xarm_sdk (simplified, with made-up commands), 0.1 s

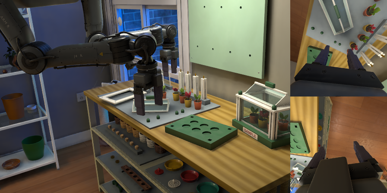R 463 22 264, 0 0 -100, 0 -100 0, 94. L 210 550 225, 0 -1 -100, 9 100 -1, 58. Base. Camera 1068 -785 643, -58 75 -32, 80 59 -7
right.set_servo_cartesian([462.8, 21.7, 264.5, -180.0, -0.1, 0.0])
right.set_gripper_position(850)
left.set_servo_cartesian([210.3, 550.3, 224.5, -179.7, 0.0, 175.1])
left.set_gripper_position(524)
base.move(0.0, 0.0, 0.0)

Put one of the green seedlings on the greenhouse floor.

right.set_servo_cartesian([462.8, 21.8, 264.4, -180.0, 0.0, 0.0])
left.set_servo_cartesian([205.9, 603.3, 216.5, -180.2, -0.1, 174.1])
base.move(0.0, 0.1, 0.0)
